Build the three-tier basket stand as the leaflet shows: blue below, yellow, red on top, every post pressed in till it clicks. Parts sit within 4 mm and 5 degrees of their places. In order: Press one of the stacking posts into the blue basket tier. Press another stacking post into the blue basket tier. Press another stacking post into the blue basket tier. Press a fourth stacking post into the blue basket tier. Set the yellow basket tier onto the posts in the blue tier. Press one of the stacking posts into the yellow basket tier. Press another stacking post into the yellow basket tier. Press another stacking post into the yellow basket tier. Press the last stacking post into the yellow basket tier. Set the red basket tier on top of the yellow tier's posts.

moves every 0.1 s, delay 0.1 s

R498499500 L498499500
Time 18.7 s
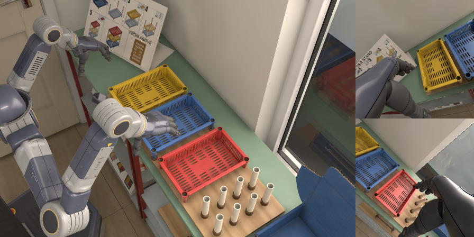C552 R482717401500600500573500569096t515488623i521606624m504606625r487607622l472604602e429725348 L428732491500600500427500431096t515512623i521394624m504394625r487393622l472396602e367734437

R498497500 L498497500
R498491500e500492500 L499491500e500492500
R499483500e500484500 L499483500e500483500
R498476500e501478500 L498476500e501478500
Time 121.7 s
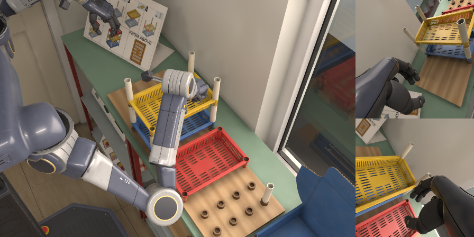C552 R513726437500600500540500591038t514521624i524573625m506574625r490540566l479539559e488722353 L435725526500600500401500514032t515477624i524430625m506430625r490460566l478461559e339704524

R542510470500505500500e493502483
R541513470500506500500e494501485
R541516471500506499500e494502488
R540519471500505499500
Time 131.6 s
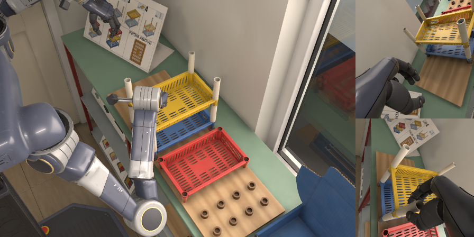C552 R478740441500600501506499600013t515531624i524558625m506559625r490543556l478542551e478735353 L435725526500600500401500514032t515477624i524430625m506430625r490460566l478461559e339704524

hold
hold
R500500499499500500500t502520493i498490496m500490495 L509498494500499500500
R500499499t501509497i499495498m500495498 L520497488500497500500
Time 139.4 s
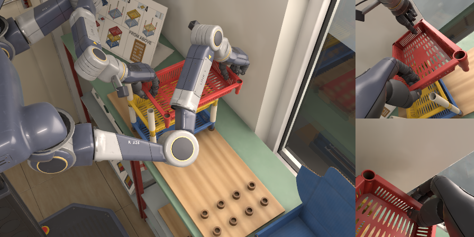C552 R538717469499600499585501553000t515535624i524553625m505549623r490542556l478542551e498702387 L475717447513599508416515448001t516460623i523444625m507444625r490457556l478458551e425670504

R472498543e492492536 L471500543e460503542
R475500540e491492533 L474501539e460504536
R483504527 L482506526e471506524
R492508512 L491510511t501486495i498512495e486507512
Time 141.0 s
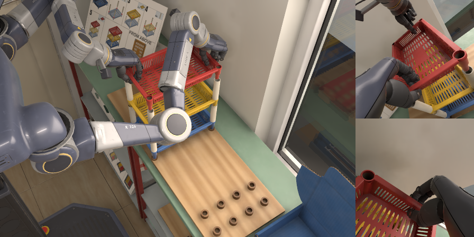C552 R527724486499600500585501552000t515535624i525552625m505549623r490543555l478542551e494702399 L464723465512599508416515449001t515461623i524444625m507444625r490457556l478458551e409674520

R501505499 L499505498
R501504499 L499505498
R501504499 L499506498
R501504499 L499506499
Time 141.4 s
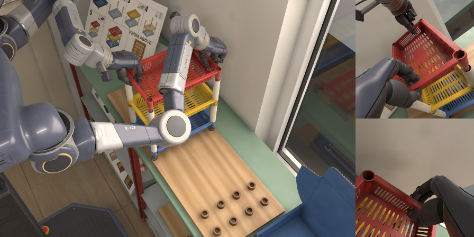C552 R527726486499600500585501552000t515535624i525552625m505549623r490543555l478542551e494704399 L464726464512599508415515449001t515460623i524444625m507444625r490457556l478458551e409676520

R501504499 L499506499
R501505499 L499506498
R500505499t500523491 L499506498
R500504499 L499505498e500499500
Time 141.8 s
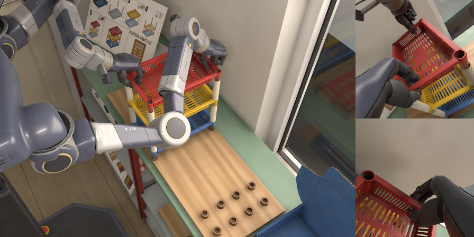C552 R527729486499600500585501552000t515535624i525552625m505549623r490543555l478542551e493705399 L464728465512599508415515449001t515461623i524444625m507444625r490457556l478458551e409677520

R501502499 L499503498
hold
L499501499
hold
Rt500521493i497491497m500496498 Lt502488496i497511496m499509496
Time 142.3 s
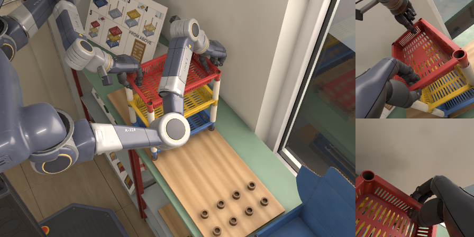C552 R527729486499600500585500552001t514535625i524553625m505549623r490543555l478542551e493706399 L464729464512599508415515449002t516461623i523444625m507444625r490457556l478458551e409676520

Rt500510497i498496499m500498499 Lt501494498i499505498m499504498
R502501500t500499500i500501500m500501500 L498500498t500501500i500499500m500499500
R502501500t500499500i501501500m500502500 Lt500502500i501498500m500498500
Rt500498499i501503499m500504500 L498500498t500503500i500498500m500498500
R502500499t500498500i501504500m500505501 Lt500504500i500498499m500498499
Rt500493499i500511500m500512501r500499502l500499501 L499499498t500511500i500491499m500491499r500501502l500501501
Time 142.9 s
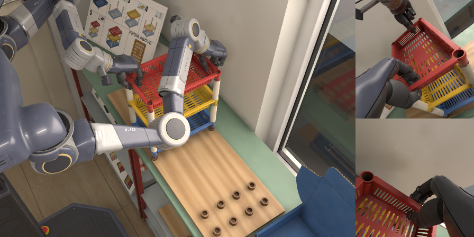C552 R528729486500600501585500552007t515530625i525554625m505551623r490543555l478542551e493706399 L463729464512599508415514449008t516463623i524440626m507440625r490457556l478458551e409676520

R500492500t500489499i500515501m500516502r500498506l501498505 L499493498t500511501i500488499m500488499r500502506l501502505
R499483499t500490499m501514502r500499505l500499504 L499485499t499510501i499490500r500501505l501503505
R498472493t500497500i499507500m501509501r500499507l501498504 L498475503i499496501m500496501r500501503l500501504
R498465483t500502500i499502500l500499504e507484493 L494466508r500500502l500500503
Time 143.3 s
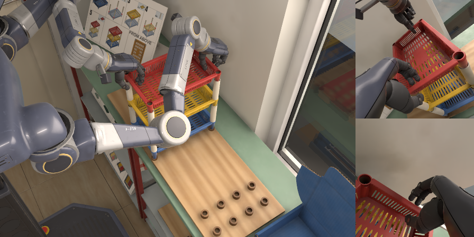C552 R529724486500600501585500552033t515520624i525569625m506568625r490541561l478540555e494703399 L463725464511599508415514449031t515475624i524429625m507428624r490459561l479460555e408674520

R499471468r500499504l501499504e510491479 L487471518r500500502l500500503
R499486454 L479484531t500501500i500501500m500501500r500500502l501500502
R498496447r500500502 L475493538r500500502e443505524
R498498446r500500501l500500501 L474497540r500500502l501500501e437508520
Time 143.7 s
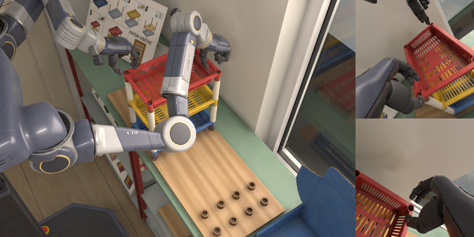C552 R528715470500600501585499552032t515523624i524570625m506570625r490540565l479539559e498703386 L457715474511599508415514449032t515476624i523429626m507429625r490459563l478460558e390672528

R499498447 L474498539r500500502e436512514
R499499449 L475498537e437513507
R499499457 L480498530r500501501l500501501e448511502
R499499468 L486499521r500501501
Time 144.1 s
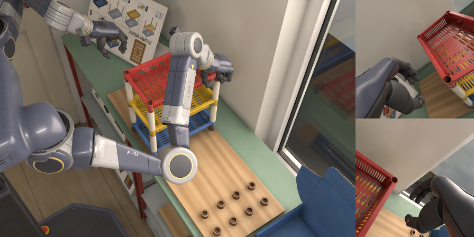C552 R528714448500600501585499552032t515523624i524570625m506570625r490540566l479539560e497709369 L446714491511599508415514449032t515477624i523429626m507429625r490459565l479460559e364677533

R499500482 L492499511
L497500504
R500500499
hold
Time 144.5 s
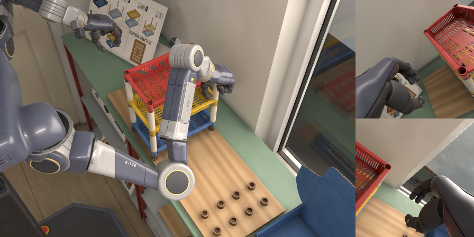C552 R528714442500600501585500552032t515523624i524570625m506570625r490540566l479539560e496710366 L443714496511599508415514449032t515477624i523429626m507429625r490460566l479461560e358679532

hold
hold
R499499498
L499500498
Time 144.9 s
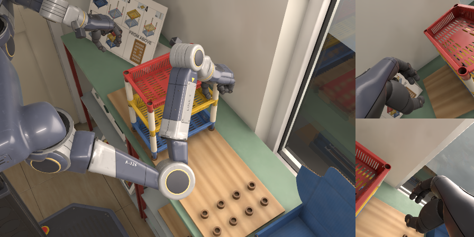C552 R528714442500600501585500552032t515523624i524570625m506570625r490540566l479539560e497710366 L443714496511599508415514449032t515477624i523429626m507429625r490460566l479461560e358679532

R499500498
hold
hold
L499499499
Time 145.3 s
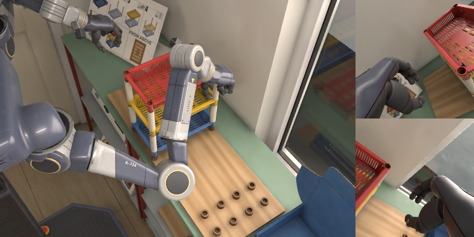C552 R528714441500600501585500552032t515523624i524570625m506570625r490540566l479539560e496711366 L443714495511599508415514449032t515477624i523429626m507429625r490460566l479461560e359679532

hold
hold
hold
hold
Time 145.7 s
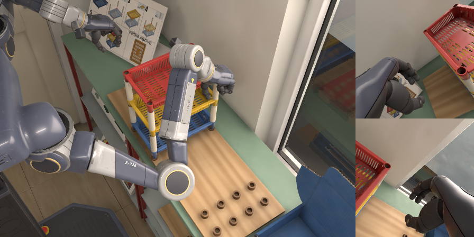C552 R528714441500600501585500552032t515523624i524570625m506570625r490540566l479539560e496711366 L443714495511599508415514449032t515477624i523429626m507429625r490460566l479461560e359679532

hold
hold
